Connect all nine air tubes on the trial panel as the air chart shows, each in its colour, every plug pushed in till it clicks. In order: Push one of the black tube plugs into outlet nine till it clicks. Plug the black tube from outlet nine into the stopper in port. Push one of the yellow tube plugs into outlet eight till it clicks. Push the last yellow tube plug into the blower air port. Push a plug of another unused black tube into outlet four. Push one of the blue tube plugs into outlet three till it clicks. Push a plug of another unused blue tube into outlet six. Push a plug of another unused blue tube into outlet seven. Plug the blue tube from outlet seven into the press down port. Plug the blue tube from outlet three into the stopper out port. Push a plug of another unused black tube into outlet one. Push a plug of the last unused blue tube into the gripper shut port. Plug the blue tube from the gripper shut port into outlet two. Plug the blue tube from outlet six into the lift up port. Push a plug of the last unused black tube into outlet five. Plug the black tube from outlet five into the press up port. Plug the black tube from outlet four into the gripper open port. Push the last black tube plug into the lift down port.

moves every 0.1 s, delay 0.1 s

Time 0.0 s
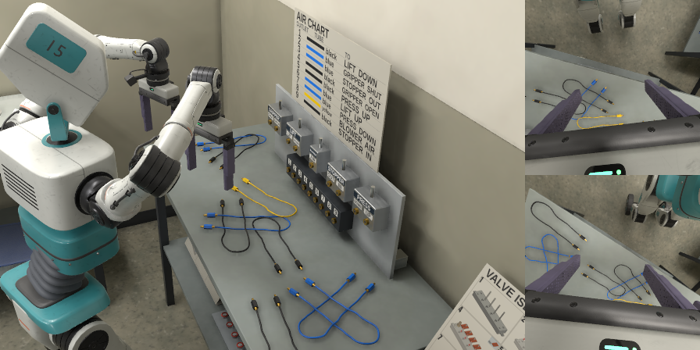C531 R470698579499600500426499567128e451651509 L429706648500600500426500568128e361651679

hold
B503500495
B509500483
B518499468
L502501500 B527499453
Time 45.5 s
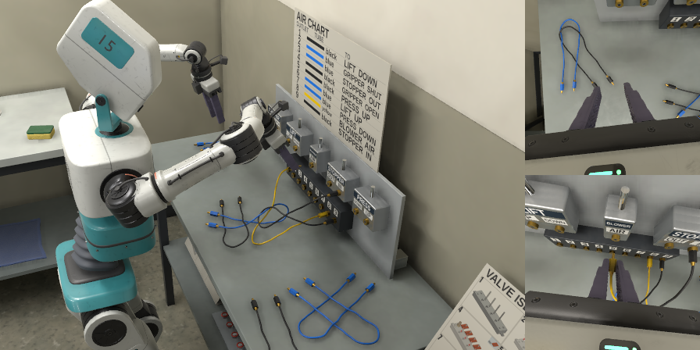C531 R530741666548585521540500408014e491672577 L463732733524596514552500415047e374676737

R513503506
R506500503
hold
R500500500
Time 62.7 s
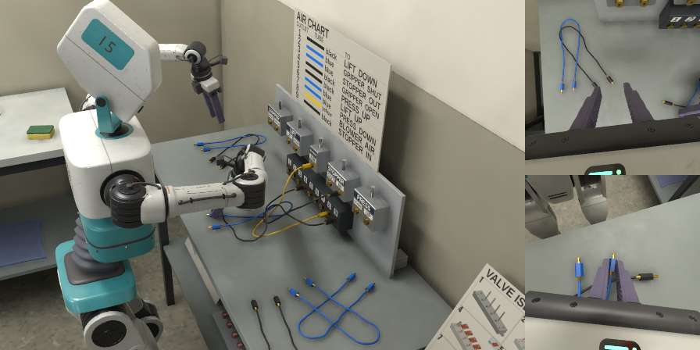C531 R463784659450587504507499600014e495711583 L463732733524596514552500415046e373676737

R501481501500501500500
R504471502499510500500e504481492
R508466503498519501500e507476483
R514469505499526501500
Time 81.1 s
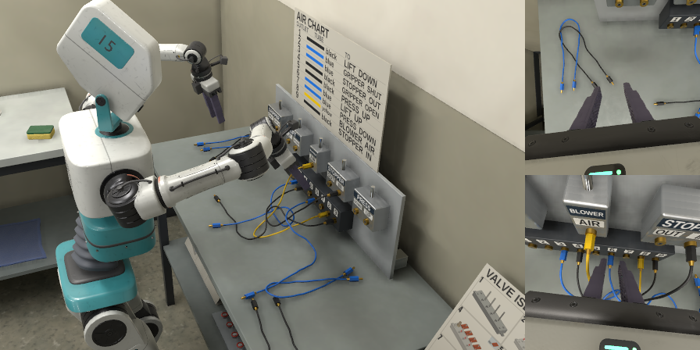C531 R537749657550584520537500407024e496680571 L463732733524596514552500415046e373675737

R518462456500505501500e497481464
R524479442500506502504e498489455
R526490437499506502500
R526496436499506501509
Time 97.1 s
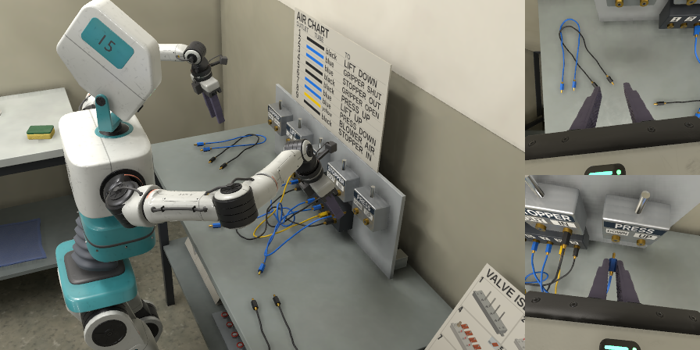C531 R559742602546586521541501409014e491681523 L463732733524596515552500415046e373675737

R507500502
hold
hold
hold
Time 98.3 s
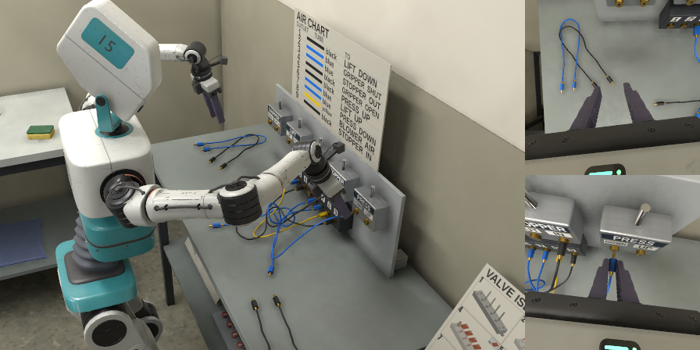C531 R564743604546586522541501409014e492681526 L463732733524596515552500415046e373675737

R507501503
R508500503e502497507
R510501504
R510501504
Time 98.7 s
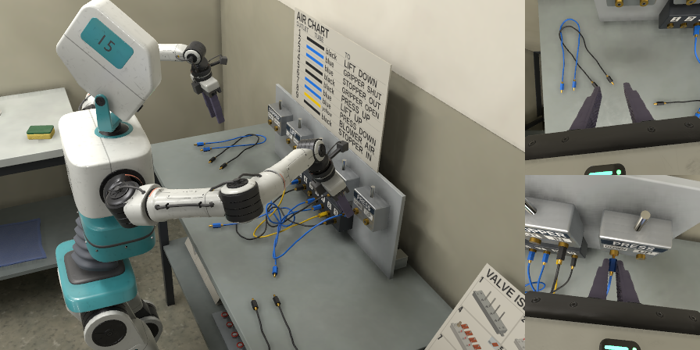C531 R566742605545587521541501409014e493681529 L463732733524596515552500415046e373675737

R510501504500500499500
R511501504
hold
R507501502
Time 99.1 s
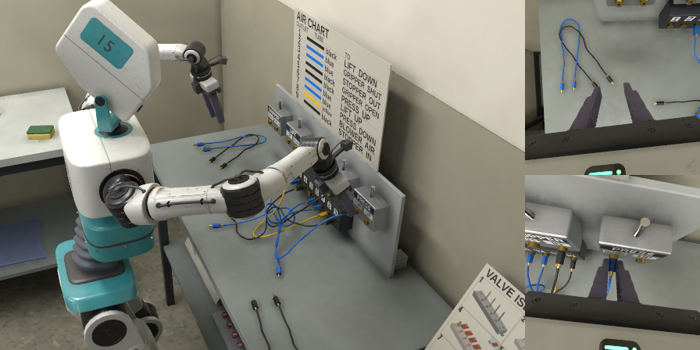C531 R567742606544588520541501409014e494681531 L462732733524596515552500415046e373675737

R503501500
R499501499
R498501499
hold
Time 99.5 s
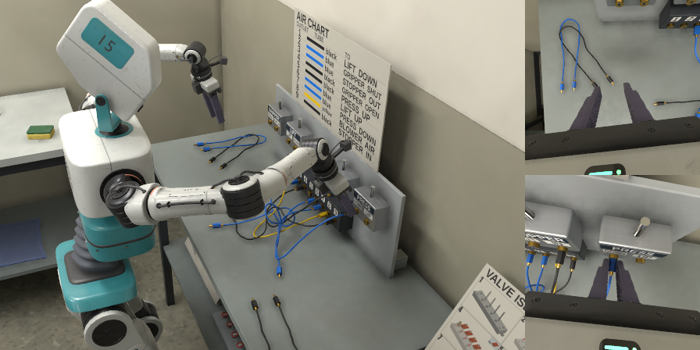C531 R567742606545587521541501409014e494681530 L463732733524596514552500415046e373675737

hold
R498501499500500501511
hold
R499500499
hold
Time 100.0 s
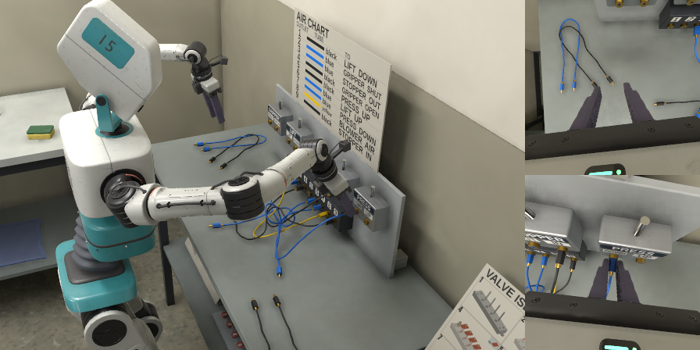C531 R567743605545586521541501409020e494681529 L463732733524596514552500415046e373675737

hold
hold
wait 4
R498496499
R492488497
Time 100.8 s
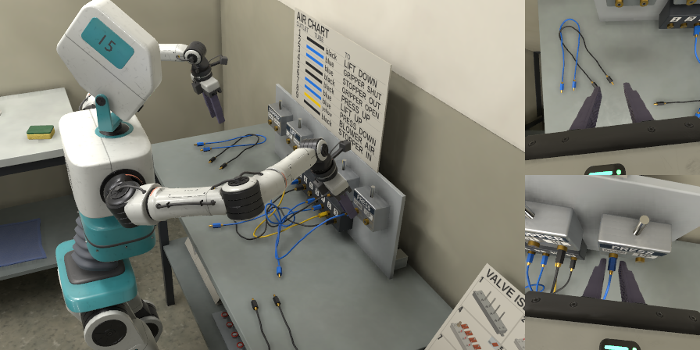C531 R567742605545587521541501409025e494681529 L463732733524596514552500415046e373675737

R482479493500497499500
R470471488500491499500
R461477487500484500500
R456492493500477501500
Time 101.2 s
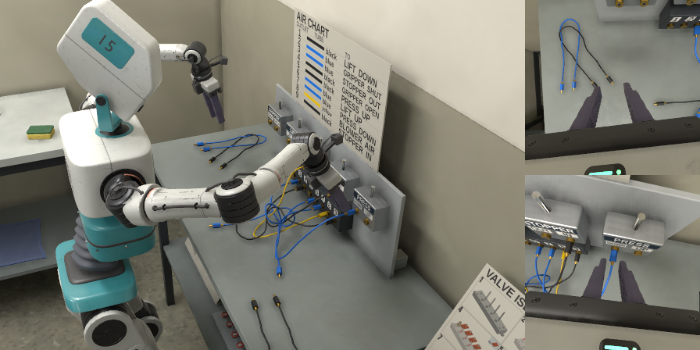C531 R560734602545586524547500412025e490678522 L463732733524596514552500415046e373675737

R455506502499473501500
R458512512499470501500e490509482
R461514517500469501503
R464514519500468501500
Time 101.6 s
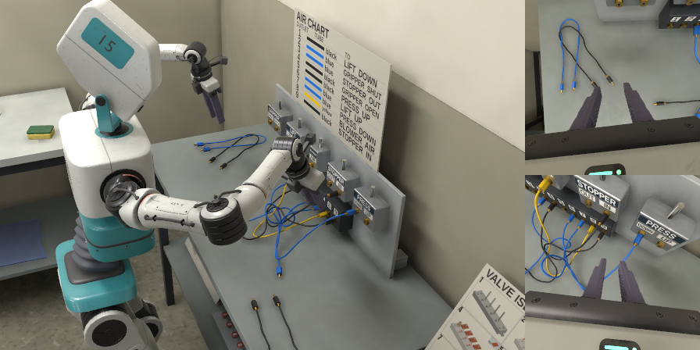C531 R541734602532586539577500436025e484682510 L463732733524596514552500415046e373675737

R465514519500467501504
R467514519500467500500
R468514519500467500500
R469513519500467501503
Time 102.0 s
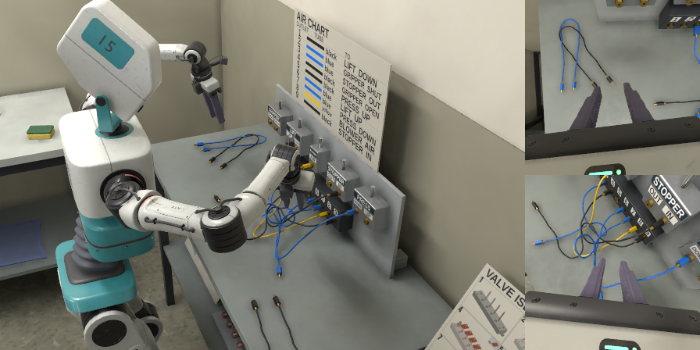C531 R525740610511586549598500479029e485687509 L463732733524596514552500415046e373675737

R470513519500467500505e513503518
R470513519500467500500e514503521
R470513519500467500503e516505526
R470513519500467500500e517506531
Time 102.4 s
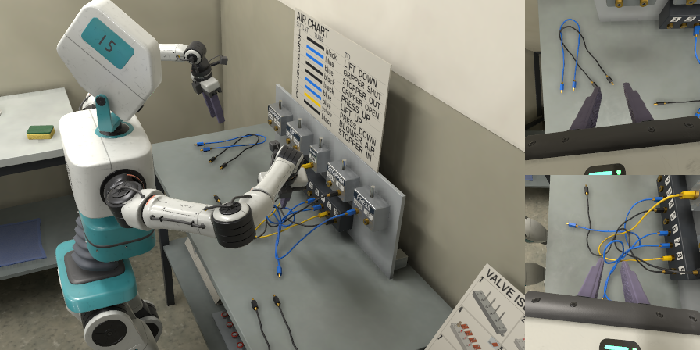C531 R511746618486587548596500529034e490689517 L463732733524596515552500415046e373675737

R470513519500467500503e516506533
R470513519500467500500e515506536
R469514520500467500500e514505541
R468514520500468500500
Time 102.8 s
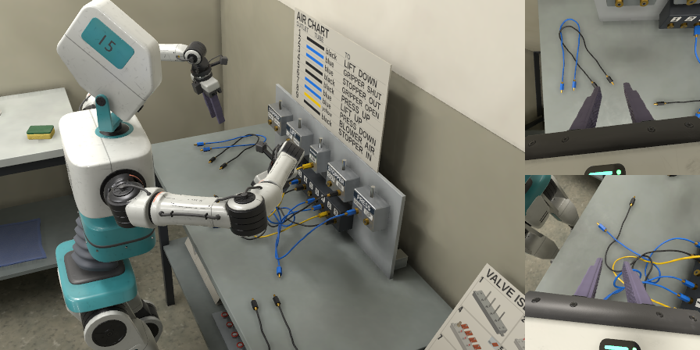C531 R498751626464587535569500572040e497691532 L463732733524596515552500415046e373675737

R468515521500469500504
R467515521500469500500
R466517522500470500500
R465520522501472500500
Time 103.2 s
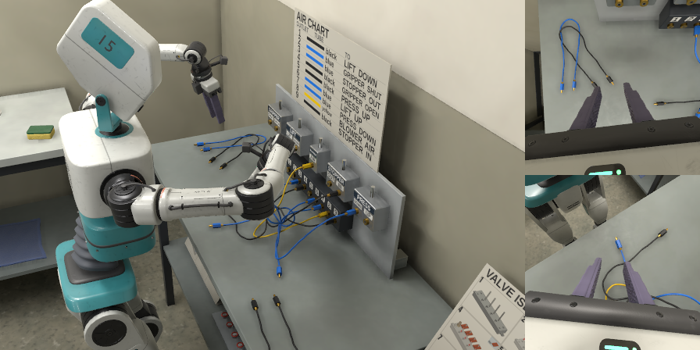C531 R483758634452586514528500596044e500695552 L463732733524596515552500415046e373675737

R467521521501475500500
R472522518500480499500
R481521512500487499500
R491518506500494500500
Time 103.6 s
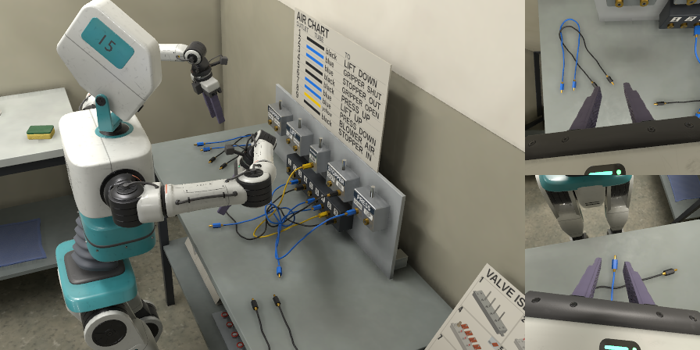C531 R469767643450586495489500599044e499700572 L463732733524596515552500415046e373675737

R497512502
hold
hold
hold
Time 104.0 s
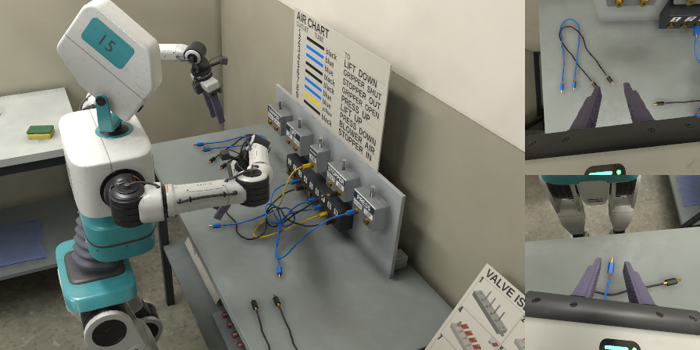C531 R466772645450586492484500599044e498703576 L463732733524596515552500415046e373675737

hold
R501506500500500500478e500498500
R500514501500501500500e500502500
R500521501500502500500e499510500
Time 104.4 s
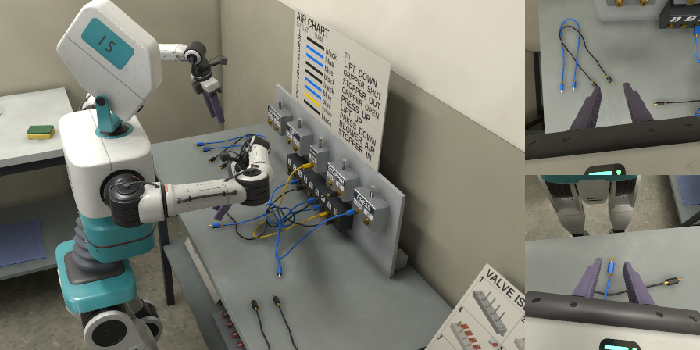C531 R467774645450586492484500599044e498703576 L463732733524596514552500415046e373675737

R500524500
R500520500501501499500
R500514500
R500505500
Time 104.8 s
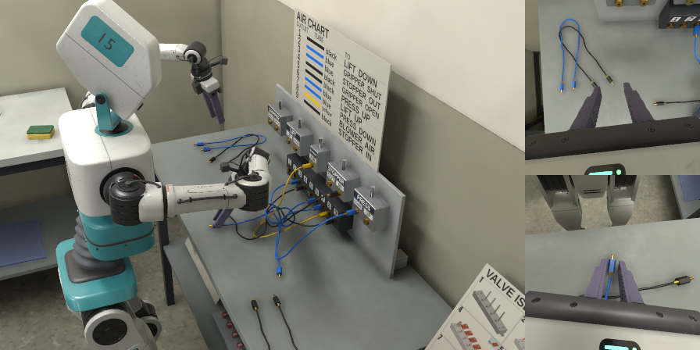C531 R466783645450587494486500599022e497708576 L463732733524596514552500415046e373674737

hold
R500500500
R501500500500500500478
hold
hold
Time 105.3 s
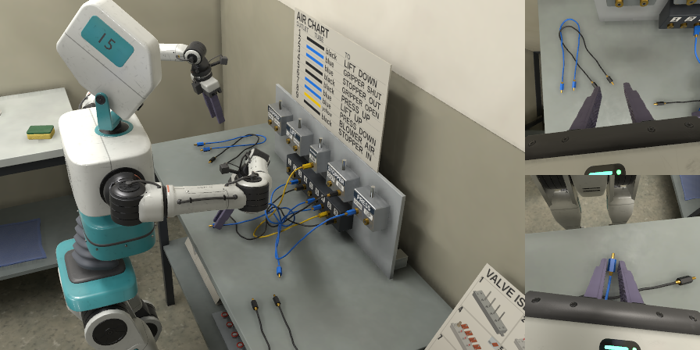C531 R466784645451587494486499599022e497708576 L463732733524596514552500415046e373674737

hold
hold
hold
R500491500
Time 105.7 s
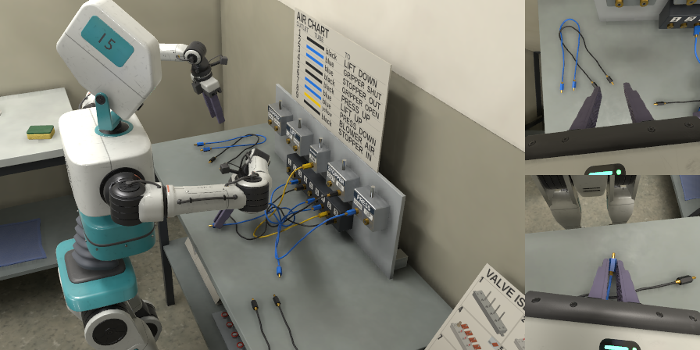C531 R466784645451587494486499599014e497708576 L463732733524596514552500415046e373674737

R501480500500502500500
R505469499500510500500
R509463498500518501500
R516463497500524501500
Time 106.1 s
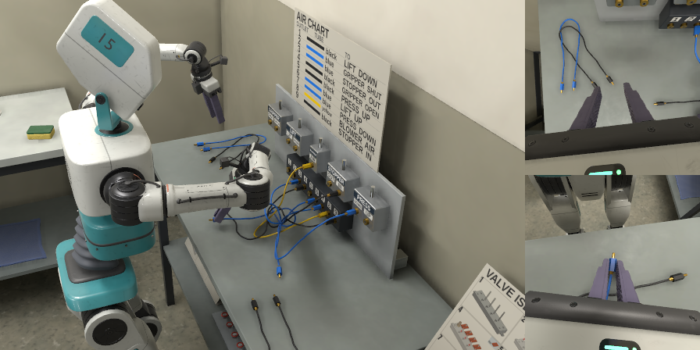C531 R467776645451587497493499600014e498704573 L463732733524596514552500415046e373674737

R521468496500529501500
R525474496500531501500e502483463
R526478495500531501500e499483462
R526482495500532500500
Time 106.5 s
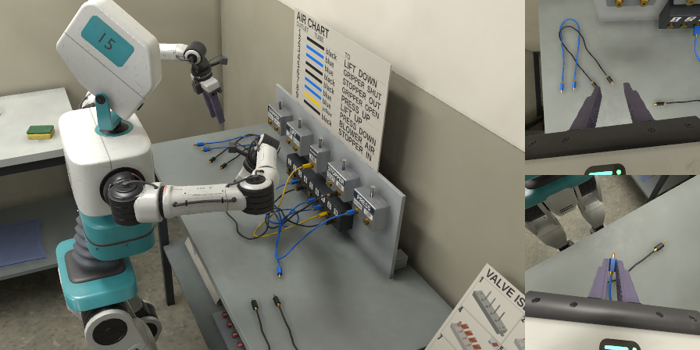C531 R476762643453586518534500594014e501696557 L463732733524596514552500415046e373674737

R526484495500533500500
R526484496500533500500
R526486495500533500500
R526487495500533500500
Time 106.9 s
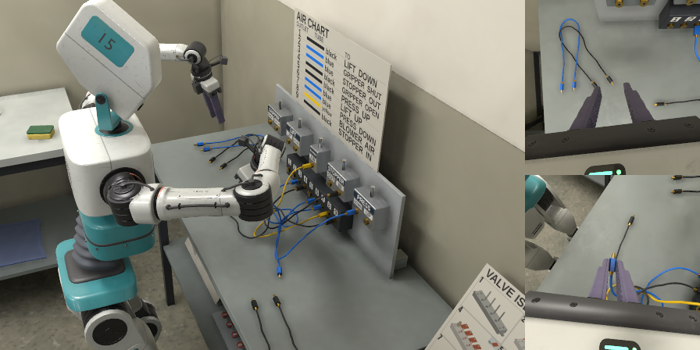C531 R488754642467586538575500566014e499691542 L463732733524596514552500415046e373674737

R526488495500533500500
R527489495500534500500e491480485
R527489496500534500500
R527489495500534500500
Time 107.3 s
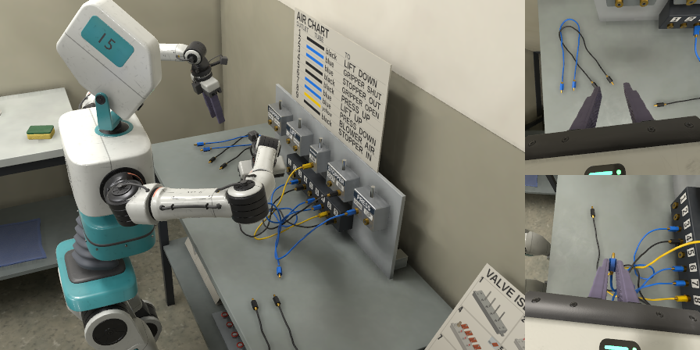C531 R499749640490586550598500521014e496684532 L463732733524596514552500415046e373674737

R527489495500533500500
R528489495500533500500
R528489495500534500500e495478510
R530489495500534500500e496478514
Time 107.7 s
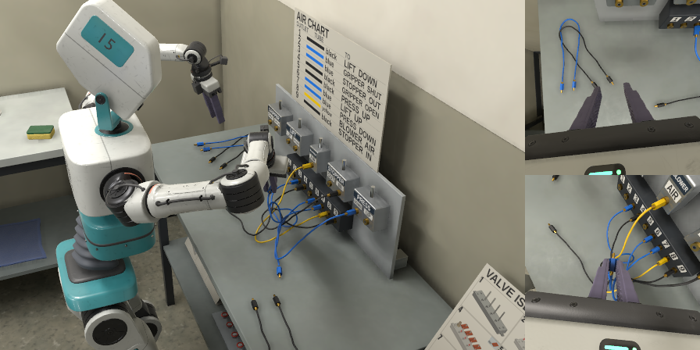C531 R511744638515586549596500471014e493676531 L463732733524596514552500415046e373674737

R532489495500533500500e497481519
R533490495500532500500
R535492495500531500500
R536497498500528500500
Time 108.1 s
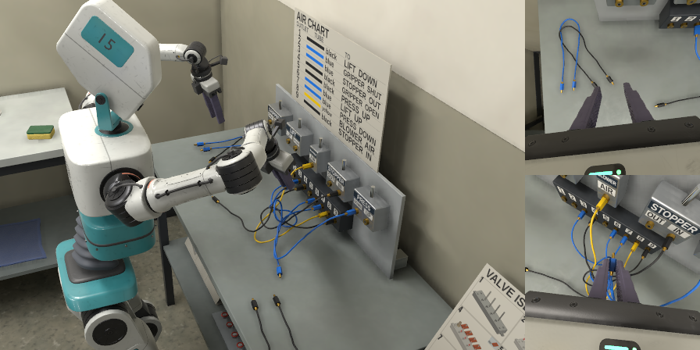C531 R525740636536586536570500429014e491668539 L463732733524596515552500415046e373675737

R536503502500525500500
R533509507500516499500
R529511510500507499500
R521507508
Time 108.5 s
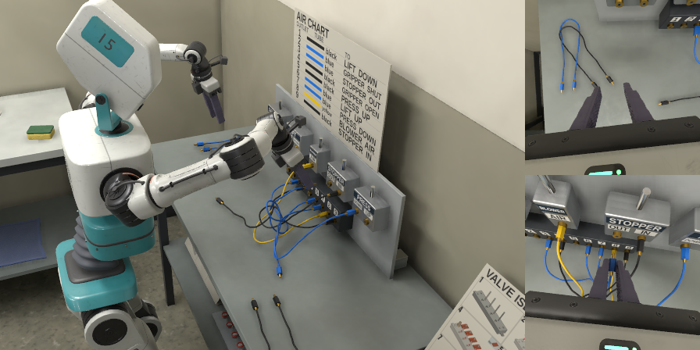C531 R540740638546587521541500409014e493667552 L463732733524596515552500415046e373674737

R514502505
R507500503
hold
hold
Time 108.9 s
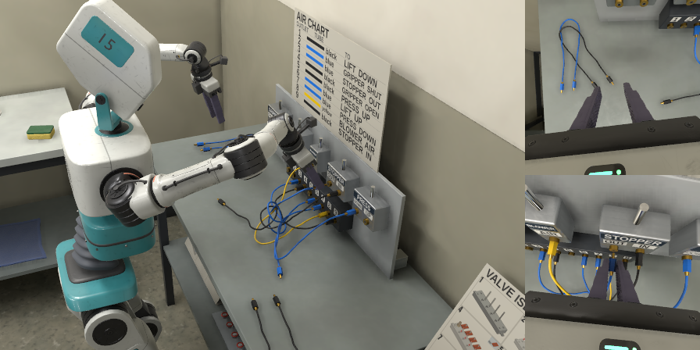C531 R547742640546586520539500408014e494670556 L463732733524596515552500415046e373674737

hold
hold
hold
hold
R501499500500501500500e498496502
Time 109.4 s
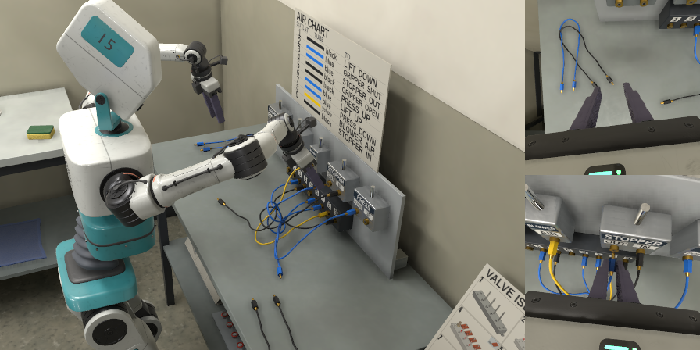C531 R547742640546586520540500408014e494670556 L463732733524596514552500415046e373675737

R502499500500502500500
R504499502
R506500502
R508500503
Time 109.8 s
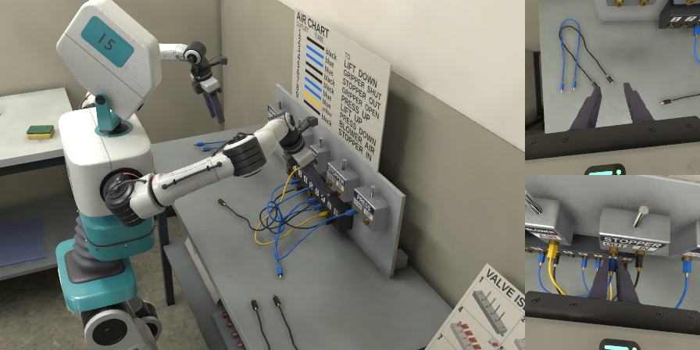C531 R548742641547586519538500407014e494669557 L463732733524596514552500415046e373675737

R509500503
R510500503
R510501503
R511501504
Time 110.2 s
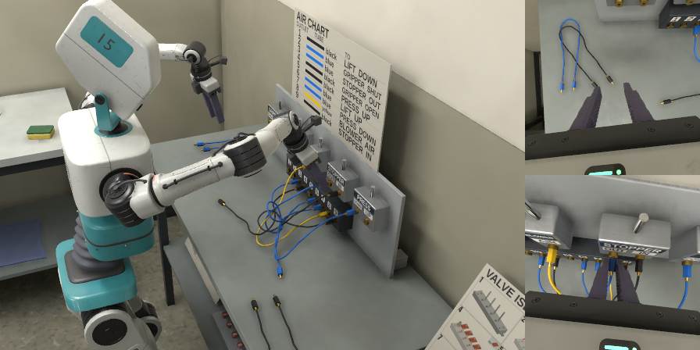C531 R550742642546587519538500408014e494671559 L462732733524596515552500415046e373675737

R511501504
R509501503501500498500
hold
R503500500
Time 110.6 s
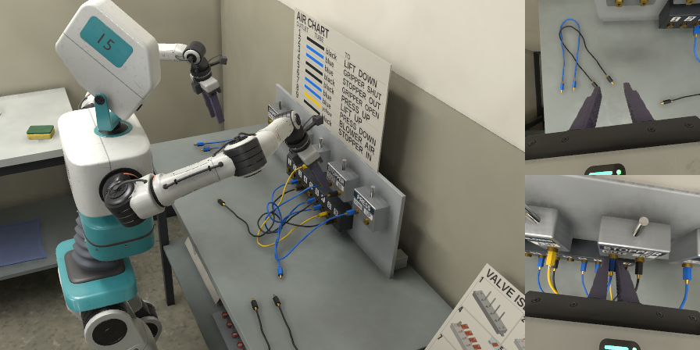C531 R551742642545587519538500408014e494671561 L462732733524596515552500415046e373675737

R499501499
R498500498
hold
R498500499
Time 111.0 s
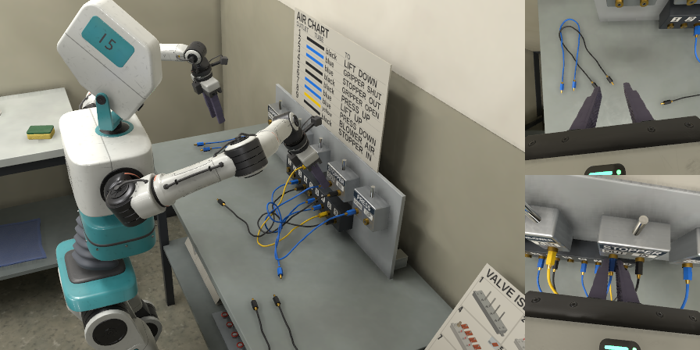C531 R551742642547586520538500408014e494671559 L463732733524596514552500415046e373675737

hold
R500500500500500500500
hold
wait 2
R499500499500500500510 L500504501500504500500
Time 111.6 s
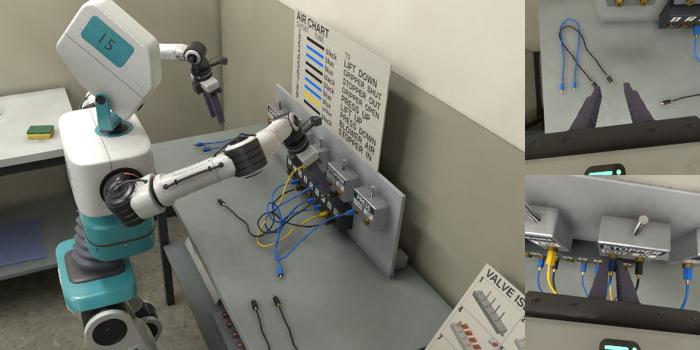C531 R551742642547586520538501408014e494671559 L463732733524596514552500415046e373675737

L501509501500510500500
R499500499499501501500 L501514502500520499500
L502518503501528498500
R500499500500500500500 L502519503501532498500
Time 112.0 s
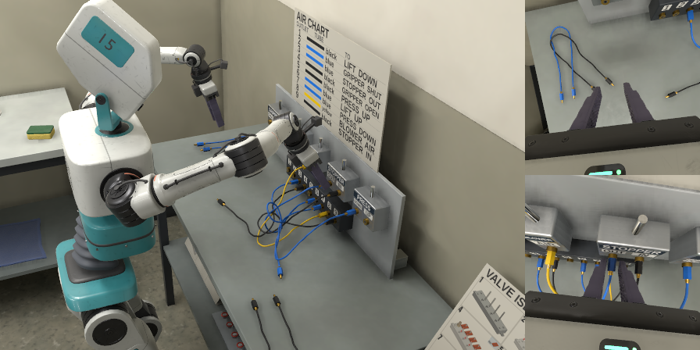C531 R551742642547586519538500407024e494671559 L463736734527596509532500405046e372678738

R500498500 L502518502500534498500
R495492497 L501516502500535498500
R489484492 L501516503500535498500e500505501
R483478475499501501500 L501515502499535499500e505503501
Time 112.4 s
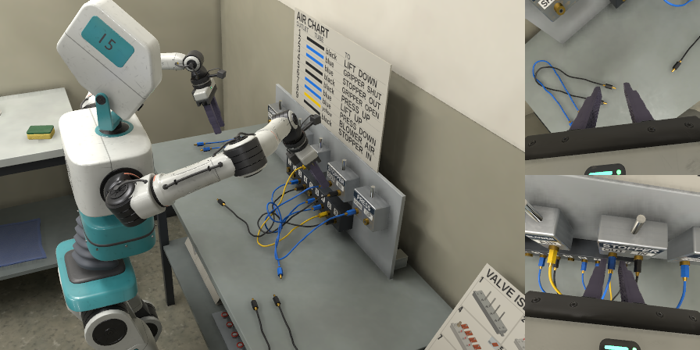C531 R550740641547586520538500407024e494670558 L464744735531595494481500402046e368685740

R479478456499502503500 L502514502499535499500e510503501
R480484443498502506500 L501515501500536498500
R482492436497503508512 L501514502500536498500
R484497434497504509500 L501514502499535499500
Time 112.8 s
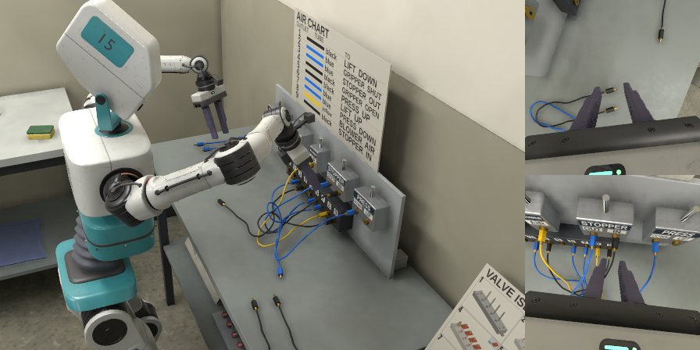C531 R542731621543589517535500407024e490665541 L464751736525594478434500425046e372686740

R486501433497504510521e484507452 L501515502499535499500
R487502433497504510500 L501515502499536499500
R487502435497504509500 L501515502499536499500
R488503442497504507500 L501516502499535500500
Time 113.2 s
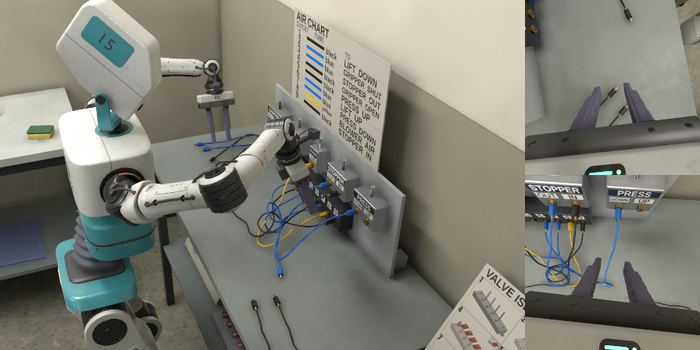C531 R537731592532594511530501405045e484668519 L465757737511593466405500470046e383688740

R490502452498503505500 L501517503499535500500
R493501467498501503500 L502517503498535500500e537505488
R496501479 L501519503499533500500
L502519504500529500500
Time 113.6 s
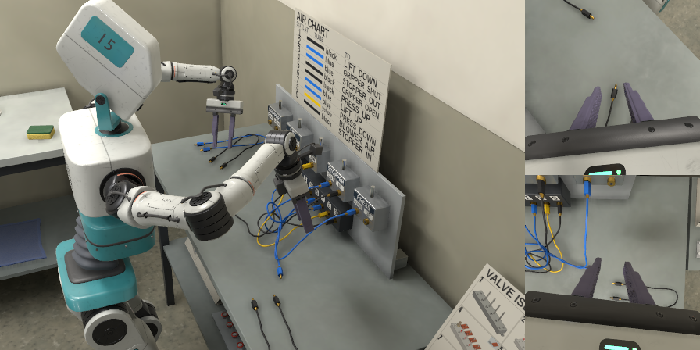C531 R533732574527596509527501404045e477675505 L465765738492592463402500522046e399691737

R500501497 L501518503500523500500
L501515503500514500500
L501512502
L500507501500501500500
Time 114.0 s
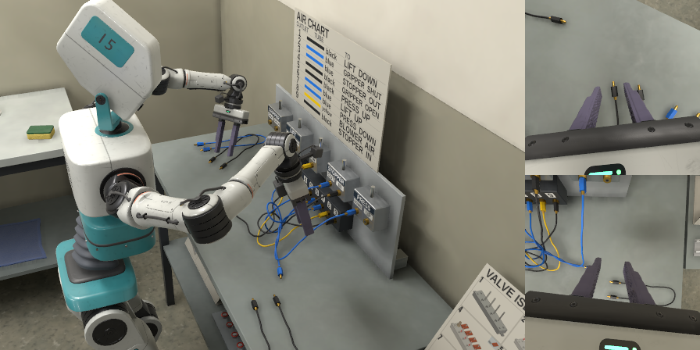C531 R533732572527596508527500404045e476676503 L466772739481592466413500549046e410695733

hold
hold
hold
L501506501500500500477
L501513502
